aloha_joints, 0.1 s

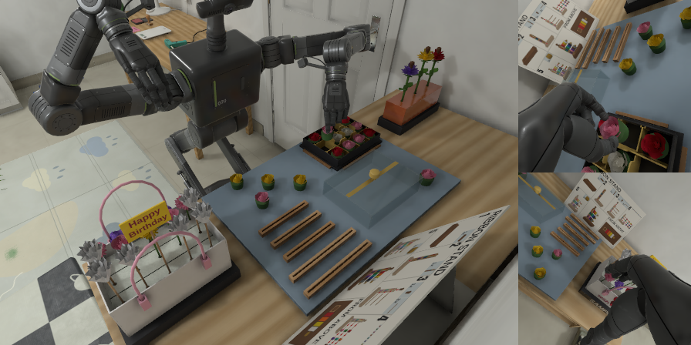R joints 151 73 -70 115 -68 115 -136, 296 -324 354, 0 0 -100, 99 11 0, 96, tips 15 -12 123, 21 106 124, 4 106 125, -13 107 122, -28 104 102. L joints 109 54 -80 119 89 -68 24, 462 125 130, 0 0 -100, -70 71 0, 15, tips 15 -25 124, 15 -68 125, 6 -43 70, -10 -40 62, -22 -39 56. Torso joints 174. Base. Camera 1020 -546 723, -60 42 -67, 62 78 -6
[1.900, 0.937, -1.402, 2.085, 1.548, -1.181, 0.411, 0.16, 0.015, -0.025, 0.124, 0.015, -0.068, 0.125, 0.006, -0.043, 0.070, -0.010, -0.040, 0.062, -0.022, -0.039, 0.056, 2.627, 1.274, -1.213, 2.005, -1.187, 2.013, -2.379, 1.00, 0.015, -0.012, 0.123, 0.021, 0.106, 0.124, 0.004, 0.106, 0.125, -0.013, 0.107, 0.122, -0.028, 0.104, 0.102, 0.174, 0.000, 0.000, 0.000]

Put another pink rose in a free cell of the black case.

[1.889, 0.939, -1.407, 2.091, 1.534, -1.172, 0.415, 0.01, 0.016, -0.029, 0.124, 0.015, -0.064, 0.125, 0.006, -0.043, 0.070, -0.010, -0.041, 0.062, -0.021, -0.039, 0.057, 2.627, 1.274, -1.213, 2.005, -1.187, 2.013, -2.378, 1.00, 0.015, -0.012, 0.123, 0.021, 0.106, 0.124, 0.004, 0.106, 0.125, -0.013, 0.107, 0.122, -0.028, 0.104, 0.102, 0.174, 0.000, 0.000, 0.000]
